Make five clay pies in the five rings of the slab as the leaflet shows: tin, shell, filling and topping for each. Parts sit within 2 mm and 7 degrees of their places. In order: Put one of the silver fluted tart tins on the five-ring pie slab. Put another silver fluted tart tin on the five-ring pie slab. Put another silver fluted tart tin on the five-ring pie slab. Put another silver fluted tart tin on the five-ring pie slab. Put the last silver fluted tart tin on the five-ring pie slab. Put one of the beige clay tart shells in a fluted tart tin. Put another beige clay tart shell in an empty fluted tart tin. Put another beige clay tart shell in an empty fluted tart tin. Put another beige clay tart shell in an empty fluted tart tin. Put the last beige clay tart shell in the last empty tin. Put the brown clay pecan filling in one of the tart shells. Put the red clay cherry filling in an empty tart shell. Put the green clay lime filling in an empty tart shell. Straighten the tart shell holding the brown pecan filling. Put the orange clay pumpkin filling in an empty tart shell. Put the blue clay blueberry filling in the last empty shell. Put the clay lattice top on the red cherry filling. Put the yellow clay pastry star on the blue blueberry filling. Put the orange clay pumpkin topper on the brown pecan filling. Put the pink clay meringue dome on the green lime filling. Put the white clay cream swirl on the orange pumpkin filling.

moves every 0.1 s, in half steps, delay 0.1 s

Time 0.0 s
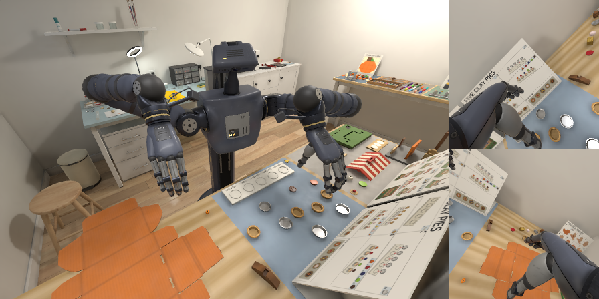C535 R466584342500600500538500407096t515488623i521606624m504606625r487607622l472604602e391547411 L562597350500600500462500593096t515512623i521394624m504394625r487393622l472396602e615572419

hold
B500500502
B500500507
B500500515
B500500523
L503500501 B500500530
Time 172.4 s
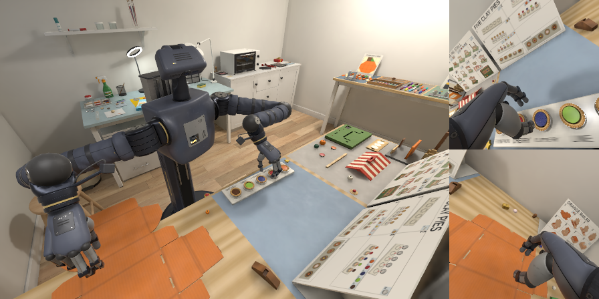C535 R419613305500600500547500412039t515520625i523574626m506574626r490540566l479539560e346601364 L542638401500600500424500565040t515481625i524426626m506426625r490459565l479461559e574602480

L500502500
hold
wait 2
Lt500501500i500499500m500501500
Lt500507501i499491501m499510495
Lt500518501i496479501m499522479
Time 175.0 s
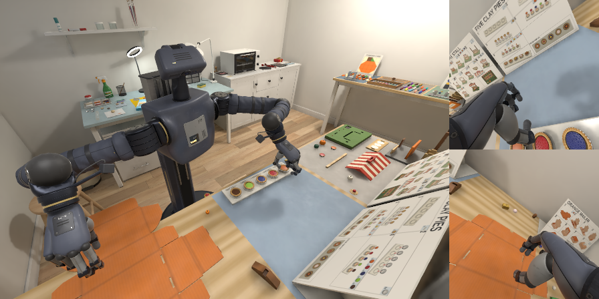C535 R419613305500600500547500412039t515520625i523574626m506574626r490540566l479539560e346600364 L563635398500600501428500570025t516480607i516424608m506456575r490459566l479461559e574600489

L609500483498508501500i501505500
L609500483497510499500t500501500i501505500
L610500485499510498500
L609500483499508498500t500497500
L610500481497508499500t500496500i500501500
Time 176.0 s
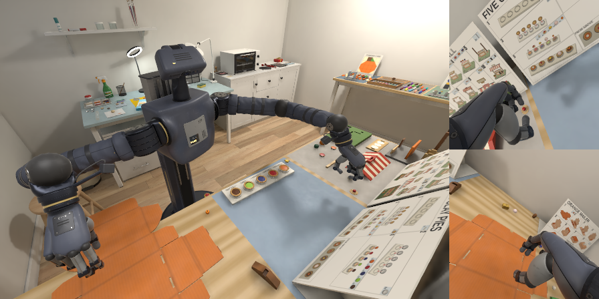C535 R419613305500600500547500412039t515520625i523574626m506574626r490540566l479539560e346601364 L621636388500600500440500580013t517474606i518435607m506457573r490460565l479461559e574599481

L565550487499506498500r500500501
L540554494499506498500t500500501m500500501
L520548497i500499500
L508536497500502500500
L501522497500502500500
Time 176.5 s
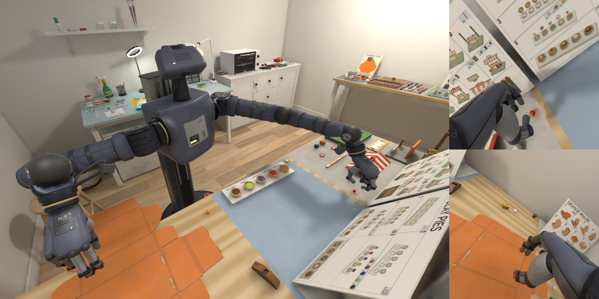C535 R419613305500600500547500412039t515520625i523574626m506574626r490540566l479539560e346601364 L634648386500600500445500583012t517473607i518434608m506457574r490460566l478461559e572603468

L499510496
hold
L500502500
hold
hold
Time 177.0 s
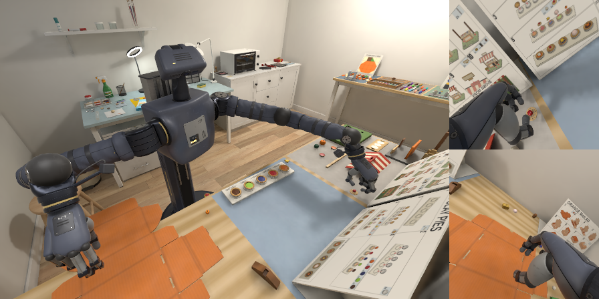C535 R419613305500600500547500412039t515520625i523574626m506574626r490540566l479539560e346601364 L634650385500600500445500584012t517472607i518433608m506457574r490460566l478461559e571605467

hold
L498516501t500495500i500505500
L496530501
L498528501i500505500
L500516500i501506500
Lt500499500
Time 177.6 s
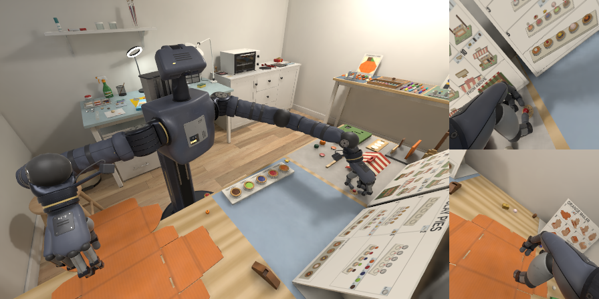C535 R419613305500600500547500412039t515520625i523574626m506574626r490540566l479539560e346601364 L634655385500600500445500584006t517468607i518438608m506457574r490460566l478461559e571607467

Lt500498500i501506500
Lt500497500i500506500
Lt500501499i500501499
Lt501498498i501502498m500500499r500500499l501500499
Li501502497m500500497r500500497l501500497
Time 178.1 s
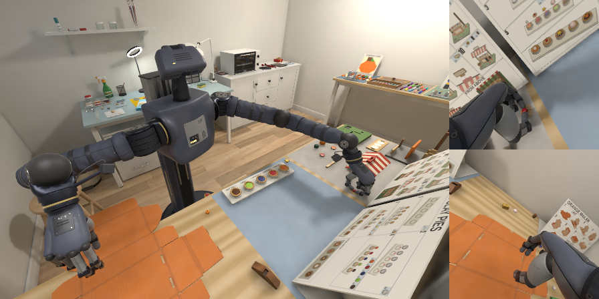C535 R419613305500600500547500412039t515520625i523574626m506574626r490540566l479539560e346601364 L633656385500600500445500584002t517467607i518444609m506457574r490460566l478461559e571607467

L500496500t501496498i501503498
L500488500t500497499i500504499m500500497r500500497l500500497
L500472500m500500497r500500497l500500498
L496458501m500500497l500499498
L481446507m500500497r500499498e509474531
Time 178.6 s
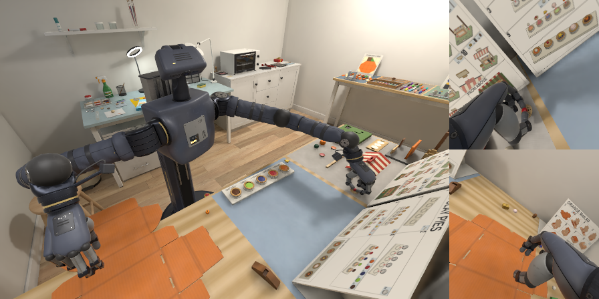C535 R419613305500600500547500412039t515520625i523574626m506574626r490540566l479539560e346601364 L633653385500600500445500584000t518466606i519444608m507457570r490460562l479461556e571606467

L460440513
L434452522500498500500m500499498r500499498l500499499
L412468526
L398486531
L397496532501498502500
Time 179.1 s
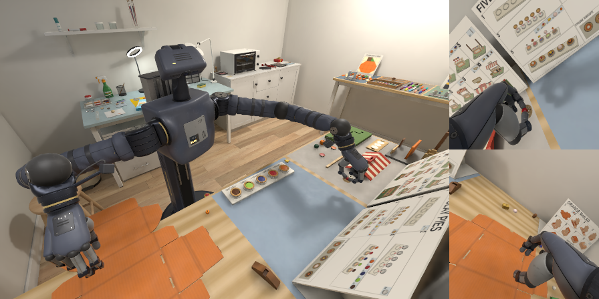C535 R419613305500600500547500412039t515520625i523574626m506574626r490540566l479539560e346601364 L620641389501600500444500583001t518466606i519444609m507456566r490459559l478459554e574602482

L397502532e497498561
L395502532e495496555
L395500532501500502500e494496547
L395502532501498502500
L396502530
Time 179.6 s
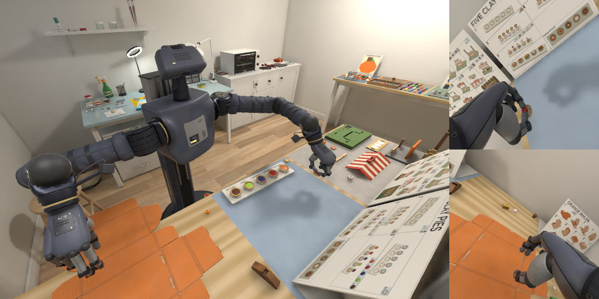C535 R419613305500600500547500412039t515520625i523574626m506574626r490540566l479539560e346601364 L593640398501600500443501582001t518466606i519444609m507456566r490459559l478459554e573602499

L396500530
L396500530
L398504531501498502500
L408508527
L419514523e499502498
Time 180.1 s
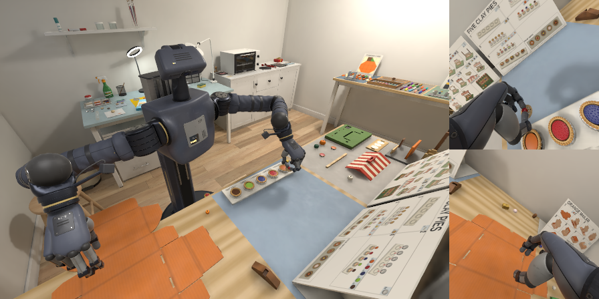C535 R419613305500600500547500412039t515520625i523574626m506574626r490540566l479539560e346601364 L566640407500600499442501582001t518466606i519444609m507456566r490459559l478459554e572603506

L443526514
L471534508
L489532504
L498520501
L500510500
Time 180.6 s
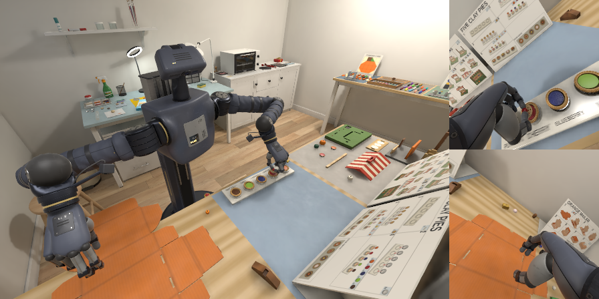C535 R419613305500600500547500412039t515520625i523574626m506574626r490540566l479539560e346600364 L553646411500600500442500581001t518466606i519444609m507456566r490459559l478459554e571605506

L500504500
hold
hold
hold
L499502498500496500500t500499500i501502499
L499506498500492500500t501500500i500501500
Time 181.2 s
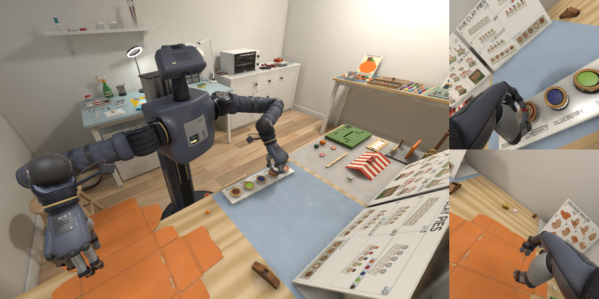C535 R419613305500600500547500412039t515520625i523574626m506574626r490540566l479539560e346600364 L553648411500600500442500581001t518466606i519444609m507456566r490459559l478459554e571606506

Lt500502500i500498500
Lt500503500i499497500
L498496501t500504500i500496500
L500488500t500507500i499491499m500500502r500500502l500500501
L503476503t499509500i499488499m500501505r500502503l500500502
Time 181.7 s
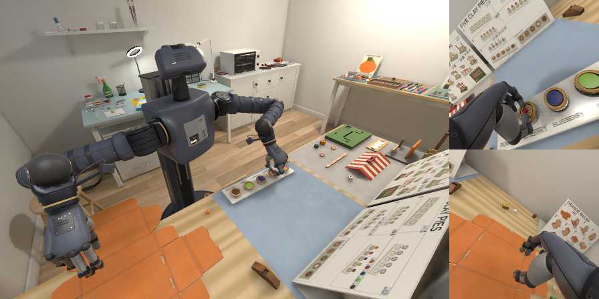C535 R419613305500600500547500412039t515520625i523574626m506574626r490540566l479539560e346600364 L553648411500600500439500579007t518470607i518440609m507456566r490459559l478459554e571607505

L507468508t499506501m500500505r500502503
L523472528t499502500m500500505r500501503l500500502
L539482549
L554490565m500501502r500500502l500500502
L560496572500502500500r500500502
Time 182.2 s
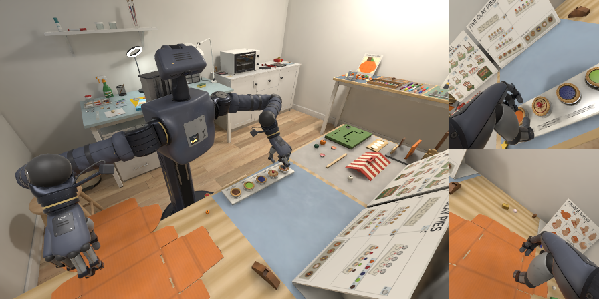C535 R419613305500600500547500412039t515520625i523574626m506574626r490540566l479539560e346600364 L559642418500600500439500579019t517477607i517429608m507456573r490460563l478459556e570603513

L564500575m500500501r500499503l501502503
L564504575500502500500
L556514567
L548524557
L533532539500502500500
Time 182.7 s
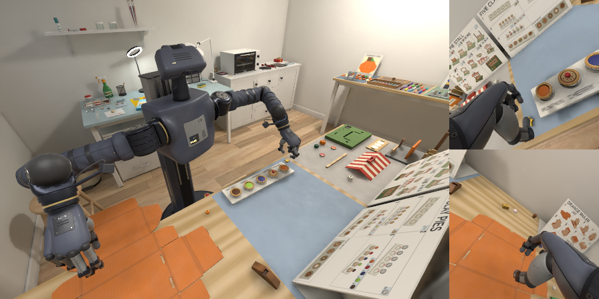C535 R419613305500600500547500412039t515520625i523574626m506574626r490540566l479539560e346600364 L575644437500600500440500580019t517477607i517429608m507456574r491460566l479461560e558597536

L519534523
L508528510
L503518503
L500510500
L500504500
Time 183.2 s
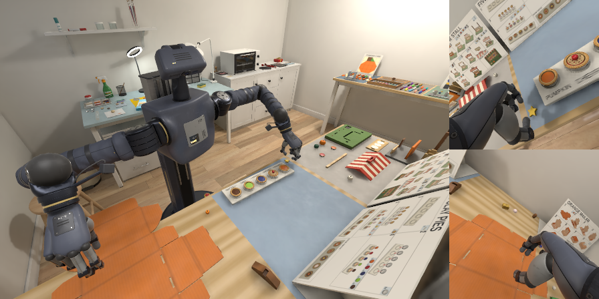C535 R419613305500600500547500412039t515520625i523574626m506574626r490540566l479539560e346600364 L579651441500600500441500581019t517477607i517429608m507456574r491460566l479461560e554597541

hold
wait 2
L500516500500502500500t501495500i500505500
L500530500500504500500
L500530500500504500500i501505500
L500518500i501505500
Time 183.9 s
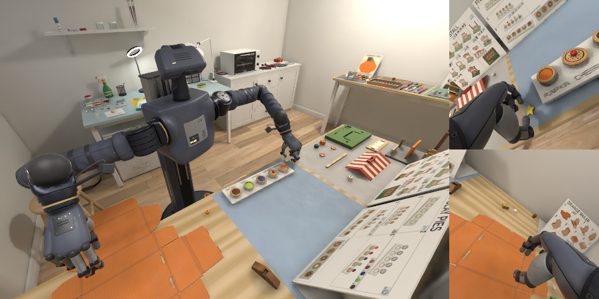C535 R419613305500600500547500412039t515520625i523574626m506574626r490540566l479539560e346600364 L579654441500600500442500582014t517473607i517433608m507456574r491460566l479461560e554597541

Lt500499500i501505500
Lt500498500i500505500
Lt500497500i500505500
Lt500496500i500505500
Lt500496500i501505500
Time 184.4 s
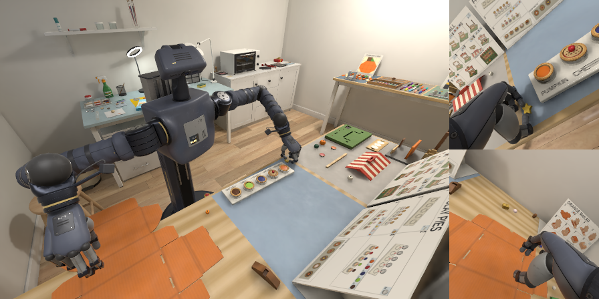C535 R419613305500600500547500412039t515520625i523574626m506574626r490540566l479539560e346600364 L579656441500600500443500582006t517469607i518441608m507456574r491460566l479461560e555598541

Lt500500499i500501499
Lt500498498i500503498m500500499r500500498l500500499
Lm500500497r500500497l500500497
L502496499t501496498i501504498
L500488500m500500497r499500497l501500497
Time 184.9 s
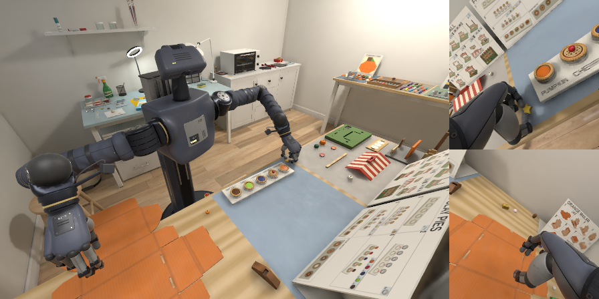C535 R419613305500600500547500412039t515520625i523574626m506574626r490540566l479539560e346600364 L579656441500600500443500582004t517468607i518442608m507456573r491460565l479461558e555598541

L499476498m500500497r499500497
L497464497m500500497r500500497l500499498
L488450490500502500500
L476444475500504500500t499498499m500500497r500499498l500499498
L456454456e530500461
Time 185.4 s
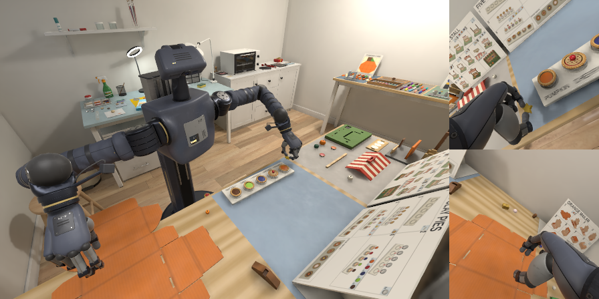C535 R419613305500600500547500412039t515520625i523574626m506574626r490540566l479539560e346600364 L578649440500600500443500582004t518468607i519441608m507456568r490460561l479460555e555597540

L442468440502504499500
L433482433
L430494432500504500500
L430500432501504502500
L430500432501504502500
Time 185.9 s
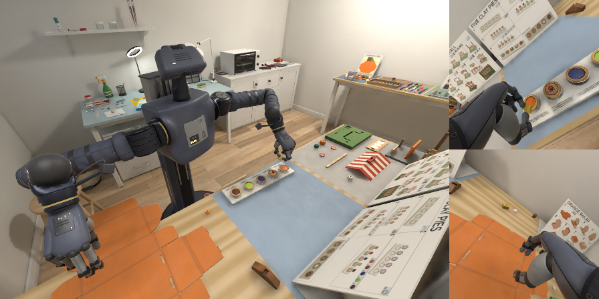C535 R419613305500600500547500412039t515520625i523574626m506574626r490540566l479539560e346601364 L563641425501600500446500584004t518468607i519442608m507456566r490459559l479460553e565599525

L430500432500504500500
L433502433500504500500e529512393
L437506438500504500500
L447512447498504501500
L464522464
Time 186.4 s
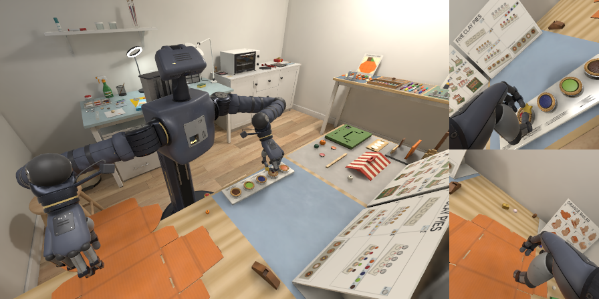C535 R419613305500600500547500412039t515520625i523574626m506574626r490540566l479539560e346601364 L545642408500600501449500586004t518468607i519442608m507456566r490459559l479460553e573604499

L480528482
L492526495
L497518499
L500510500
hold
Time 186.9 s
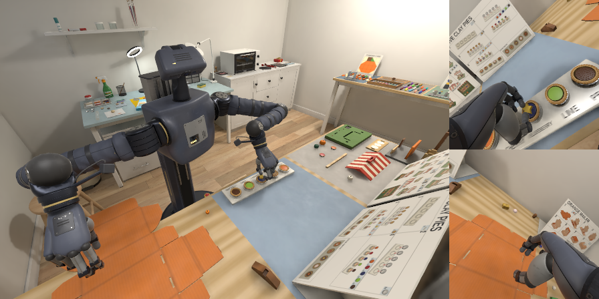C535 R419613305500600500547500412039t515520625i523574626m506574626r490540566l479539560e346601364 L539648403500600500450500587004t518468607i519442608m507456566r490459559l479460553e573609491

hold
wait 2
L500502500t500499499i500502499
L499506498502502499500t499500500i500501500
Lt500502500i500498500
Lt500503500i500497500
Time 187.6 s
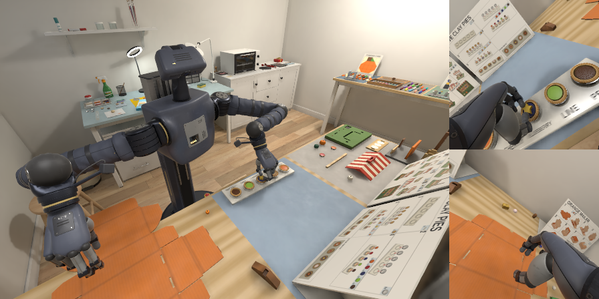C535 R419613305500600500547500412039t515520625i523574626m506574626r490540566l479539560e346601364 L539649403500600500450500587004t518468607i518441609m507456566r490459559l479460553e573609491

L501494502t500505501i499495500
L501488502t500506501i499491500m500500504r500500502l500500502
L499476498t500504500i499493499m500500506r500500503
L493466494500502500500t500502499m500500506r500500504
L472466481500506500500l500500502
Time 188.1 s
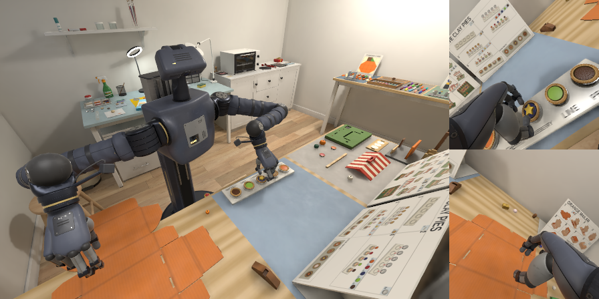C535 R419613305500600500547500412039t515520625i523574626m506574626r490540566l479539560e346601364 L539646403500600501451499587015t518475608i517433608m507456570r490459561l478460555e573608490

L449474465500512500500m500500502r500500502e502488435
L432486453500514500500r500500502l500500502e499490415
L421494446500514500500l500500502
L417498443500516500500r500500502
L417498443500516500500r500501501
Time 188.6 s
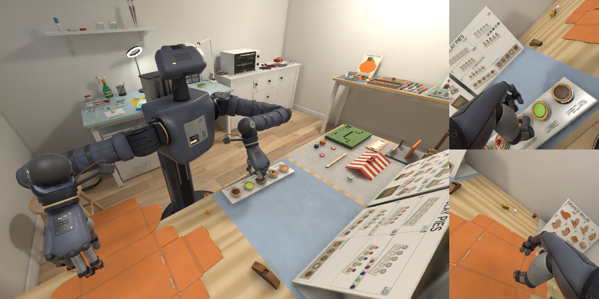C535 R419613305500600500547500412039t515520625i523574626m506574626r490540566l479539560e346601364 L525641393500600501459499591016t518475607i517431608m507456574r490459565l478460558e572605472

L418500445500516500500
L416500446498516501500l501501501
L415500444498516501500e459496413
L415502444500516500500
L418502445500516500500
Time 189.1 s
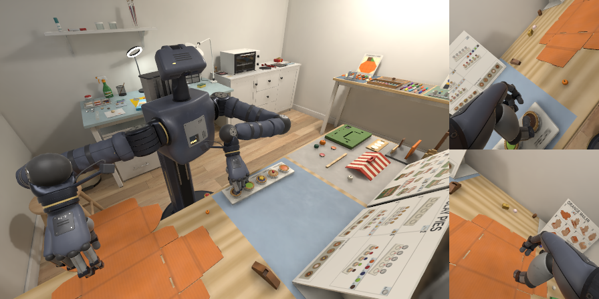C535 R419613305500600500547500412039t515520625i523574626m506574626r490540566l479539560e346601364 L502641379500600501473500596016t518475607i517431608m507456574r490460566l479461559e563606446

L421506446498516501500
L429516451498514501500
L441526460498512501500e463496456
L458534473498510501500e475496473
L477536485498508501500
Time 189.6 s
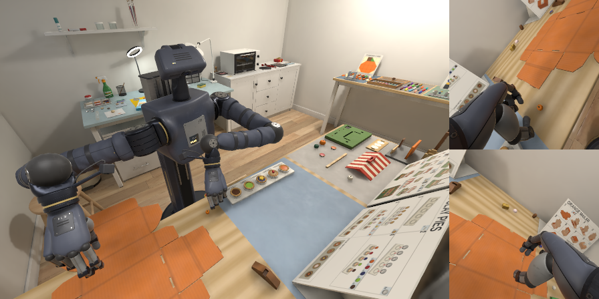C535 R419613305500600500547500412039t515520625i523574626m506574626r490540566l479539560e346601364 L482644366500600501487499599016t518475607i517431608m507456574r490460566l479461559e550606429

L492530495
L497520499500502500500
L500510500
hold
hold
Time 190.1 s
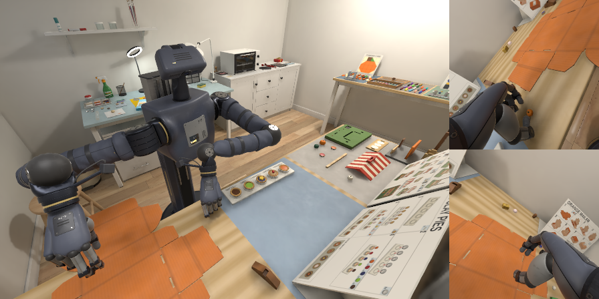C535 R419613305500600500547500412039t515520625i523574626m506574626r490540566l479539560e346600364 L479651364500600500491500600016t518475607i517431608m507456574r490460566l479461559e547608428

hold
hold
L500516500t500495499i501505500
L503530501
L503528501i500505500
L502516499t500498500i500505500
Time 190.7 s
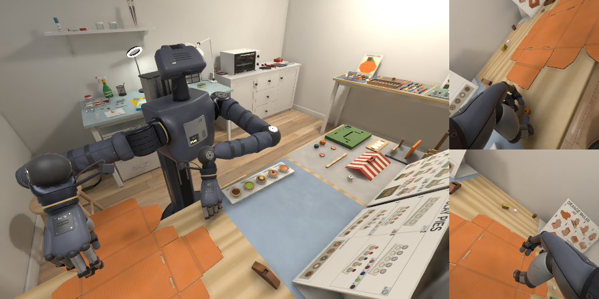C535 R419613305500600500547500412039t515520625i523574626m506574626r490540566l479539560e346600364 L479655364500600500491500600010t518471606i518436608m507456574r490460566l479461559e548610428

L500508500i500505500
Lt500498500i501505500m499500501
Lt500497500i501505500
Lt500496500i501505500
Lt500499499i500501499
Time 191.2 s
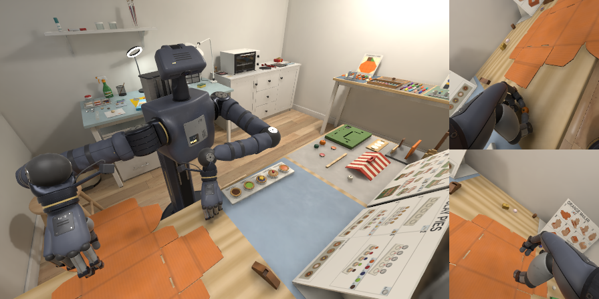C535 R419613305500600500547500412039t515520625i523574626m506574626r490540566l479539560e346600364 L479656364500600500491500600004t518468606i519442608m506456574r490460566l479461559e548611429

Lt500498498i500502497m500500497r500500497l500500498
L500496500
L500488500t500497499i500504499m500500497r500500497l501500497
L500476500m500500497r500500497
L503464503m500500497r500500497l500500498
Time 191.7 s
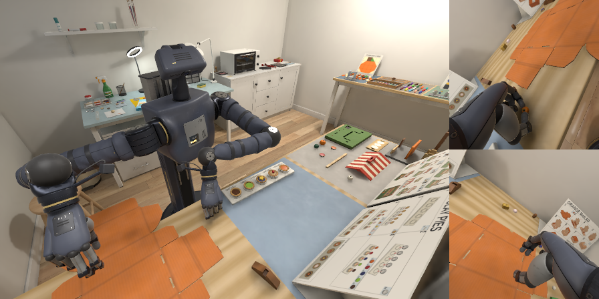C535 R419613305500600500547500412039t515520625i523574626m506574626r490540566l479539560e346600364 L479654364500600500490500600003t518467606i518442608m506456571r490460563l479461557e548611428

L515452512m500500497l500500498
L530448523e529468521
L550458537m500500497r500499499l500499499e546470543
L567472550
L576486555
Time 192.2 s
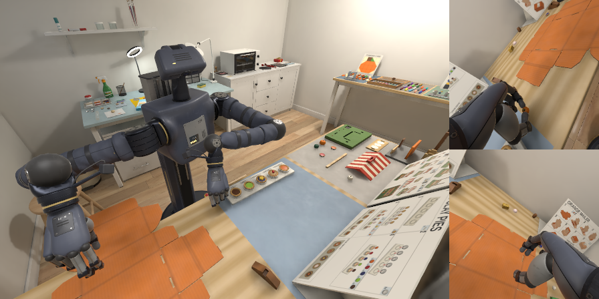C535 R419613305500600500547500412039t515520625i523574626m506574626r490540566l479539560e346601364 L487643369500600500490500600003t518467607i518442609m506456566r491460560l479460554e553604433

L576496557r499499499l500499499
L571504553
L561508544
L541518532
L523526517
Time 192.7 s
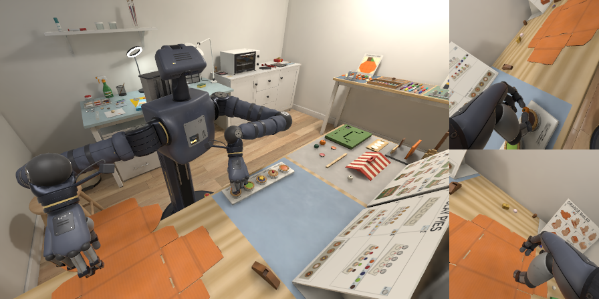C535 R419613305500600500547500412039t515520625i523574626m506574626r490540566l479539560e346601364 L506643382500600500490500600003t518467607i518442609m506456566r490459559l478459553e567605454

L509524507
L503516501
L500508500
L500504500
hold
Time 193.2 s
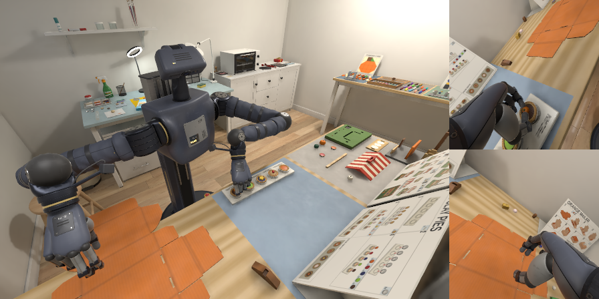C535 R419613305500600500547500412039t515520625i523574626m506574626r490540566l479539560e346601364 L508648384500600500491500600003t518467607i518442609m506456566r490459559l478459553e568608459

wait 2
Rt500499500i500502500m500499499
Rt500493501i499509501m499490495
Rt500481501i496520501m499478480
Rt500475499i495525499m500473461
Rt500476497i494521496m501482457
Ri495511497m501493473
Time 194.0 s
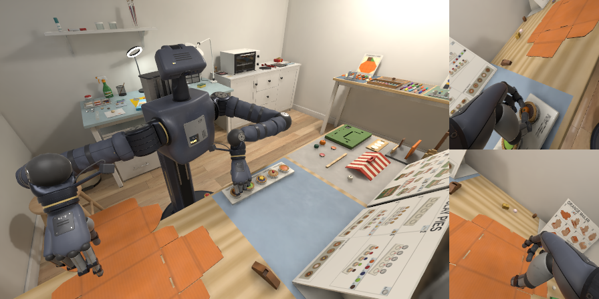C535 R419613305500600500547500412055t515502626i520594627m505550603r490540566l479539560e346601364 L508648384500600500491500600003t518467607i518442609m506456566r490459559l478459553e568608459

hold
Rm500500497
Ri500502499
R502500499t500508501i500491501 L501502502t500499500i500502499
R504502494t500511501i500488501 L501504502t499500500i500501500
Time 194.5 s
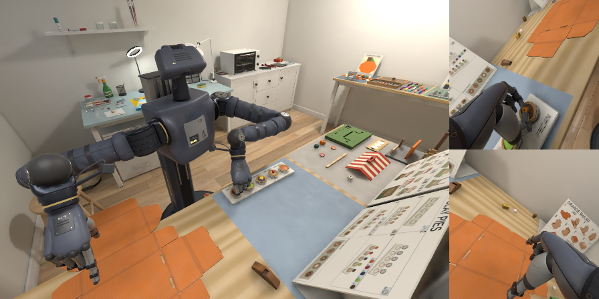C535 R419613305500600500547500412071t515488623i515604624m506544575r490540566l479539560e346601364 L508648384500600500491500600003t518467607i518442609m506456566r490459559l478459553e568608459

R514504486500498500500t500514501i500490500 L500506500t500502500i500498500
R523508477500496500500t500511496i500495498 L500504500t500503500i499497500
R536514464500492500500t500511490i500492489 L500498500t500504500i499495500
R548518451500490500500t501512483i501489482 L500492500t500504500i499493500m500500503r500500502l500500502e504486501
R560520437498490501500t501510486i501490484 L500480500m500500505r500502503e504482499
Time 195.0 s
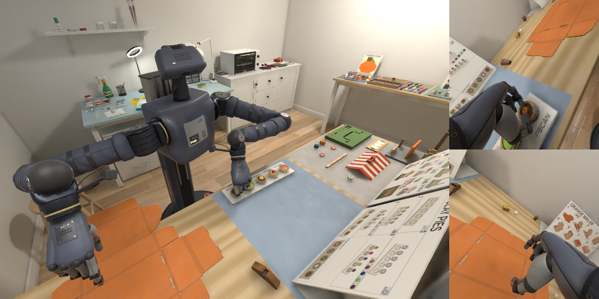C535 R424615300500600500550500414043t515507620i515586623m506544574r490540566l479539560e348599359 L508649384500600500491500600008t517470607i518439609m506456566r490459559l478459553e568608459

R569524428498488501500t499505495i500497497 L503468501500498500500t500501500i500497499m500500506r500502503l501502503e504480499
R574526424499486498500t499503499i499499501m500500498r500500498l500501499 L513458512500494500500i500500499m500500505r500501503l501502503e508476510
R576526423499486498500t500501499i500498499m501500500r500499500l500501500 L531454527500488500500l501501503e513472529
R576524423497488499500t501503498m500500501r500500501 L550456543500482500500m500500502r500500502l500500502e521472558
R576524423497488499500m500500501r500500501l500500501 L566466559500480500500l500500502e522478584
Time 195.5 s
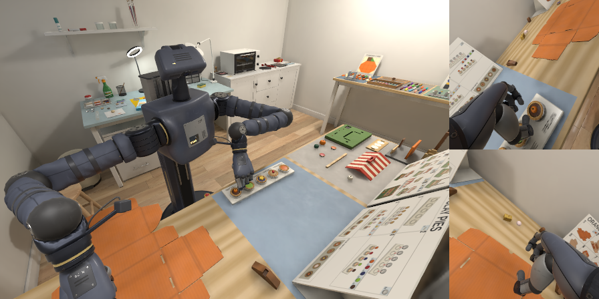C535 R441622281500600501560501420028t516517608i516576610m506544573r490540565l478539559e362594342 L511640386501600500486500599012t517473607i517434608m506457573r490461563l479461558e570602462

R574526424498486501500t500501499i500498499 L573474567500478500500r500499502e518486596
R574526424498486501500t500502499i501496498m500500498r500500498l501500499 L577478570501478502500e511486607
R576524421497488499500t500501500i500499500m500500499r500501500l501500500 L577478570501478502500e505484611
R576524421497488499500m500500501r500500501 L575478571502478499500e496482606
R572530424499486498500m500500501r500500501 L572480574502476499500
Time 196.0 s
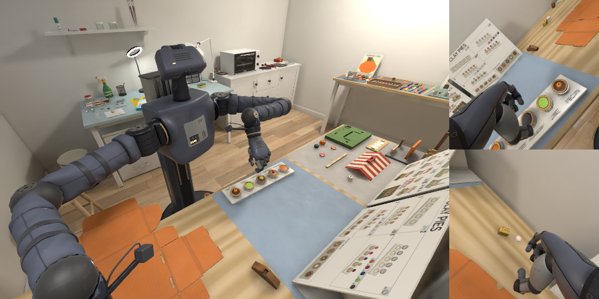C535 R461628260500600501569501428023t516520606i517573607m506544573r490540565l479540559e383591327 L530633403500600500467500594012t517473607i517434608m506457574r490460566l478461559e574598488

R571540425499486498500 L570480574500476500500
R561552435497488499500t500499500 L568480575500478500500
R549560448497488499500 L569478577502478499500
R532560465497490499500 L566480580502478499500
R518556480497494499500 L564480581500478500500
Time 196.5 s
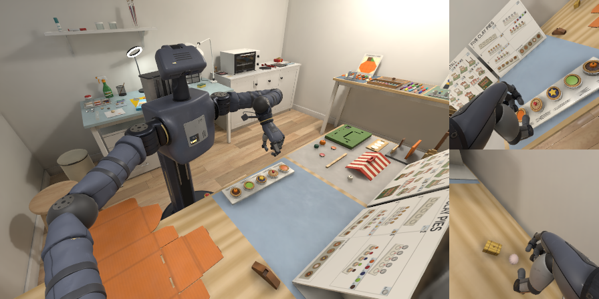C535 R478640242500600501578501437024t516520607i516574608m506544574r490540566l479540560e410593318 L550627423500600500447500585012t517473607i517434608m506457574r490460566l478461560e569595517

R507542491498496501500 L560478582500478500500
R501528497 L558478583502476499500
R499514498499498498500 L556478584502476499500
R499506498 L557478586500478500500
L554480589500478500500
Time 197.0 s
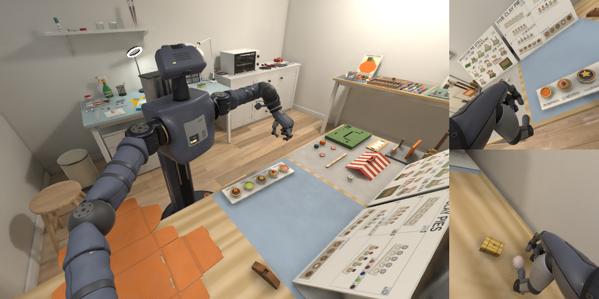C535 R480650239500600500580500440024t516520607i516574608m506544574r490540566l479540560e417598318 L566621444500600500431500572012t517473607i517434608m506457574r490460566l478461560e554592541

R501500502 L552480590500478500500
L551480588500478500500e442498545
L550480590502476499500e444504540
L545482583502478499500
L537484567500484500500
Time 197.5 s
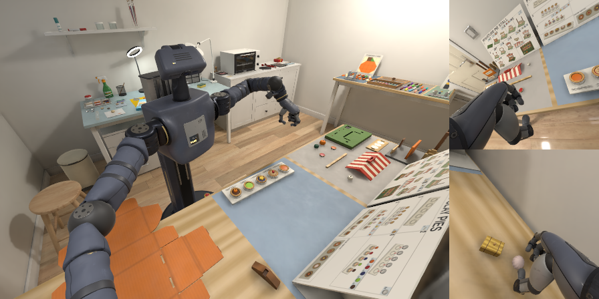C535 R480651239500600500580500440024t516520607i516574608m506544574r490540566l479540560e417598318 L581616468500600500417500556012t517473607i517434608m506457574r490460566l478461560e537590556

L527488550500488500500
L517492534500490500500
L509496520
hold
L501500502
